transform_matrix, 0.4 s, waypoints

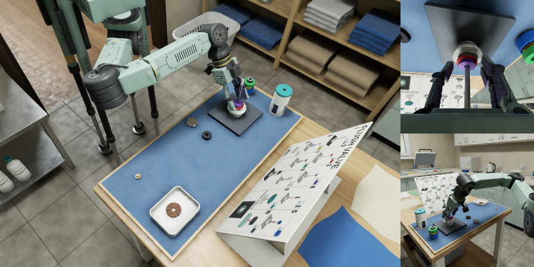R 647 183 88, 48 13 -86, -27 96 0, 59. Base. Camera 1074 -384 804, -44 41 -80, 64 77 5
matrix: -0.833 -0.267 0.484 0.647 -0.231 0.964 0.134 0.183 -0.503 0.000 -0.864 0.088; gripper: 0.059
base: 0.000 0.000 0.000

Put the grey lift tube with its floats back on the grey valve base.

matrix: -0.833 -0.267 0.484 0.601 -0.231 0.964 0.134 0.175 -0.502 0.000 -0.865 0.127
